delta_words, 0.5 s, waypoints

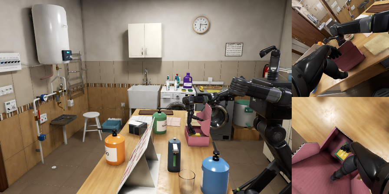R 400 567 1397, 74 62 -26, -67 71 -21, 96, tips 15 -13 123, 21 104 125, 4 107 126, -12 106 121, -28 104 102. L 542 397 1398, -13 99 3, 97 14 -19, 66, tips 15 -6 125, 21 -87 126, 4 -87 125, -13 -88 121, -28 -89 109. Base. Camera 1537, 0 23 97, 100 1 0

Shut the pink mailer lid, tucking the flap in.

R right 4 down 15 away 3 tipright 3t501501500i500502500m500500499r488527488l500500500 L left 10 down 7 away 1 tipaway 1 tipleft 1 open 9t500506500i500494500m500494500r500494500l500494498
